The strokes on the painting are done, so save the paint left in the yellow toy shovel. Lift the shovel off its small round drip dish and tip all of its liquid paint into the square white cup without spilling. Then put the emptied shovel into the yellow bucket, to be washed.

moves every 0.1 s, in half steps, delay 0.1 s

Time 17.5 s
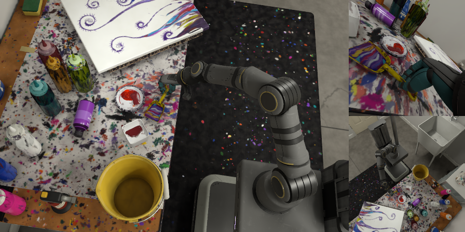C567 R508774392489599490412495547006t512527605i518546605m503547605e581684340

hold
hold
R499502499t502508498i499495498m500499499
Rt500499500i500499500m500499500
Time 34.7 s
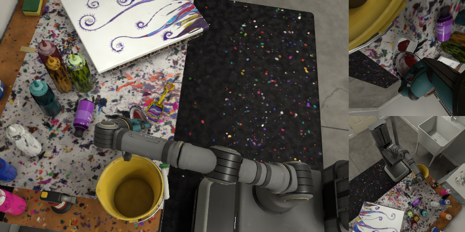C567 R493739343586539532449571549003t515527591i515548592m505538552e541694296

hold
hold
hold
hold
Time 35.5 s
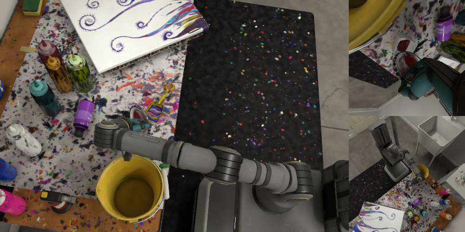C567 R493739343586539532449571549003t515527591i515548592m505538552e541694296

hold
hold
hold
hold
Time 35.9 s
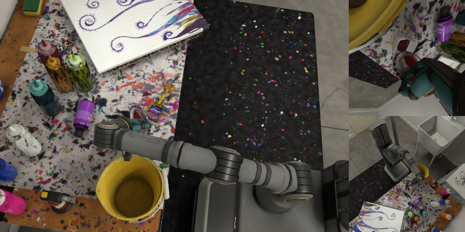C567 R493739343586539532449571549003t515527591i515548592m505538552e541694296

hold
hold
hold
hold
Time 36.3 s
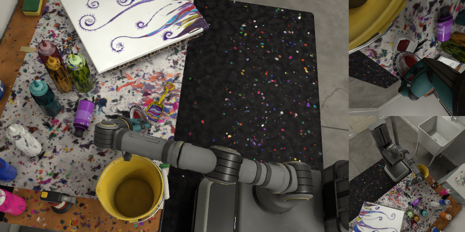C567 R493739343586539532449571549003t515527591i515548592m505538552e541694296

hold
hold
hold
hold
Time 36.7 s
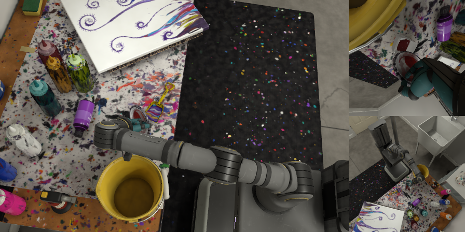C567 R493739343586539532449571549003t515527591i515548592m505538552e541694296

hold
Rt500505498i501493496
R500502503499500501500
R503502505496502507500
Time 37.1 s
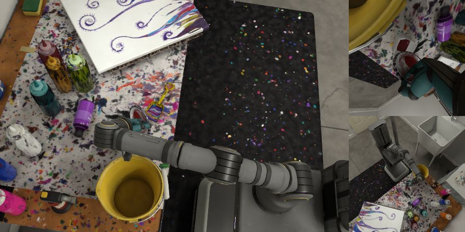C567 R493739343586539532449571549003t515527591i515548592m505538552e541694296

R504502511490506515500
R504502517483510525500
R504504522479514532500
R502506525480516538500
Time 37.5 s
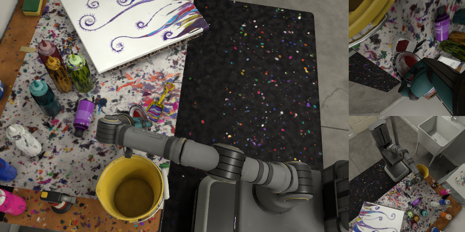C567 R493739344583549527445569546003t515527591i515548592m505538552e544690298

R497508527481520539500
R496510529484522539500
R493512529485524538500
R492514530487526539500
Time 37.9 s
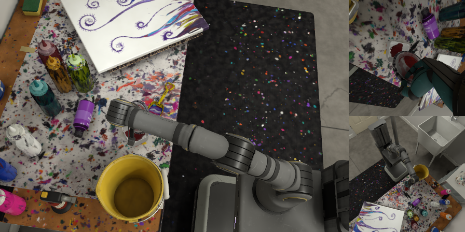C567 R493741348574566514436562546003t515527591i515547592m505538552e547685301

R492516530490528539500
R490516529492530539500
R490518529497530537500
R488520529498532536500
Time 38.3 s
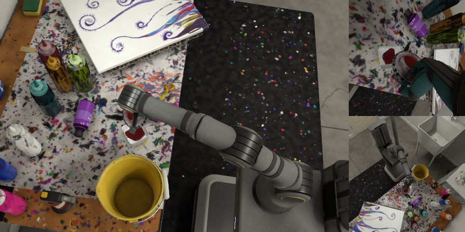C567 R491743352559581499432550553003t515527591i515547592m505538552e551681304

R488522532499532534500
R486522531499534534500
R486524531502534534500
R485524529505536534500
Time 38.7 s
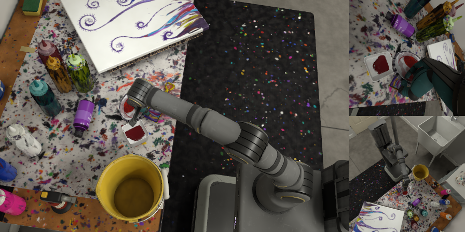C567 R488747357540591489434537565003t515527591i515547592m505538552e553679306

R483528528508538531500
R483530528507538528500
R482532529509538526500
R481534528510538525500
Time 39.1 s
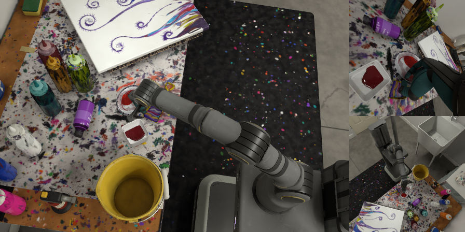C567 R485752362518597485446522581003t515527591i515547592m505538552e553679305

R479536530510540525500
R478542528511542521500
R476548530511542521500
R476556527512540516500
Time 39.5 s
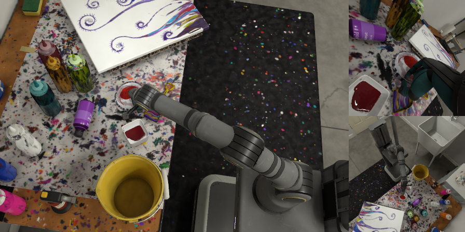C567 R481758367502599488464512593003t515527591i515547592m505538552e549684302

R478566525509536514500
R481578521508530509500
R487582515506522505500
R492572509
